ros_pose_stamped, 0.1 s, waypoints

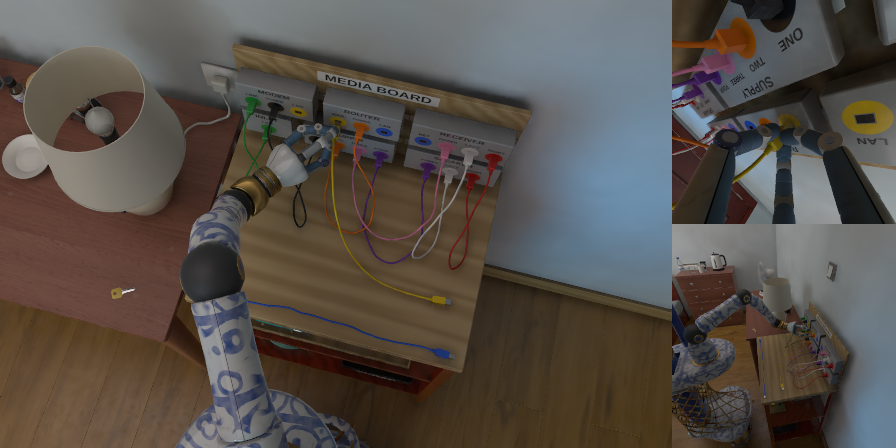R 741 -10 943, 75 -66 -2, 37 39 84, 5, tips 0 -14 146, 3 2 141, -13 7 146. Base. Camera 92 -105 2248, 33 4 -94, 12 -99 0
pose: {position: {x: 0.7406, y: -0.0097, z: 0.9432}, orientation: {x: 0.543, y: 0.466, z: 0.098, w: 0.691}}
gripper: {position: 0.0050}
thumb: {thumb_x: 0.0000, thumb_y: -0.0136, thumb_z: 0.1457}
index: {index_x: 0.0031, index_y: 0.0016, index_z: 0.1408}
middle: {middle_x: -0.0126, middle_y: 0.0071, middle_z: 0.1460}
base: {forward: 0.0000, left: 0.0000, turn_left: 0.000}

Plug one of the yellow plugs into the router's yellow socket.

pose: {position: {x: 0.7470, y: -0.0110, z: 0.9434}, orientation: {x: 0.542, y: 0.466, z: 0.100, w: 0.692}}
gripper: {position: 0.0000}
thumb: {thumb_x: -0.0005, thumb_y: -0.0011, thumb_z: 0.1392}
index: {index_x: 0.0045, index_y: 0.0020, index_z: 0.1421}
middle: {middle_x: -0.0002, middle_y: -0.0069, middle_z: 0.1365}
